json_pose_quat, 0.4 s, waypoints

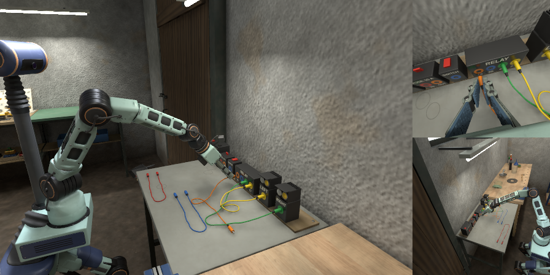R 689 -62 64, 63 3 -78, 4 -100 0, 10. Base. Camera 250 -970 559, 33 89 -30, 93 -36 -3
{"arm": {"position": [0.689, -0.062, 0.064], "rotation": [0.008, -0.942, -0.020, -0.335], "gripper": 0.010}, "base": [0.000, 0.000, 0.000]}

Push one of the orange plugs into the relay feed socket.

{"arm": {"position": [0.710, -0.060, 0.065], "rotation": [0.006, -0.941, -0.021, -0.339], "gripper": 0.000}}
